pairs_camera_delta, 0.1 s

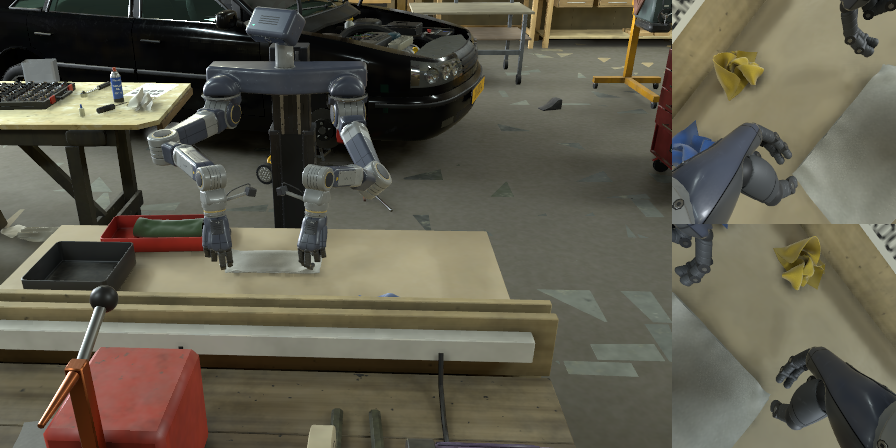R -308 95 1843, -5 65 76, 18 75 -64, 25, tips 15 27 124, 24 66 125, 6 67 126, -10 40 66, -21 39 59. L -69 95 1841, 11 65 75, 26 -75 61, 24, tips 15 -27 124, 23 -67 126, 6 -66 125, -10 -41 66, -21 -39 59. Base. Camera 1744, -1 -90 -43

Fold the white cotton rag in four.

R: position x=+0 y=-11 z=-5 rotation rx=-4.6 ry=-2.1 rz=-1.2 grip=+1 thumb thumb_x=+0 thumb_y=-1 thumb_z=+0 index index_x=+0 index_y=+0 index_z=+0 middle middle_x=+0 middle_y=+1 middle_z=+0 ring ring_x=+0 ring_y=+0 ring_z=-1 little little_x=+0 little_y=+0 little_z=+0 | L: position x=+1 y=-10 z=-6 rotation rx=-4.8 ry=+1.9 rz=+1.9 grip=-1 thumb thumb_x=+0 thumb_y=+0 thumb_z=+0 index index_x=+0 index_y=+0 index_z=+0 middle middle_x=+0 middle_y=+0 middle_z=+0 ring ring_x=+0 ring_y=+0 ring_z=+0 little little_x=+0 little_y=+0 little_z=+0 | base forward=+0 left=+0 turn_left=+0.0
